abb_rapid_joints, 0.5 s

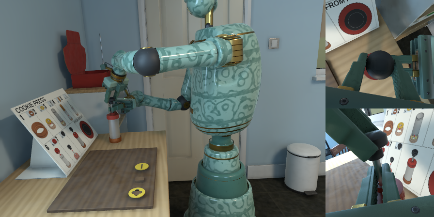R joints 17 5 -15 99 -118 51 -74, 534 -11 164, 56 83 -3, 83 -56 -1, 9. L joints 93 24 -90 99 -131 73 15, 535 -7 213, 37 -38 -85, -71 -71 1, 39. Torso joints 351. Base. Camera 373 1099 431, -7 -97 -25, -99 9 -5
T_ROB_R: MoveAbsJ [17.1,4.9,-15.3,98.9,-118.3,50.7,-74.0], vmax, fine, tool0;
T_ROB_R: g_MoveTo 8.8;
T_ROB_L: MoveAbsJ [93.0,24.2,-89.7,99.4,-130.7,72.7,14.6], vmax, fine, tool0;
T_ROB_L: g_MoveTo 38.6;
Set_torso [350.8];
Set_base [0.0,0.0,0.0];

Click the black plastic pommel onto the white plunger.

T_ROB_R: MoveAbsJ [17.1,4.9,-15.3,98.9,-118.2,50.8,-73.9], vmax, fine, tool0;
T_ROB_R: g_MoveTo 0.0;
T_ROB_L: MoveAbsJ [91.7,24.3,-90.3,99.5,-131.9,71.7,15.3], vmax, fine, tool0;
T_ROB_L: g_MoveTo 28.6;
Set_base [0.0,-0.1,0.0];
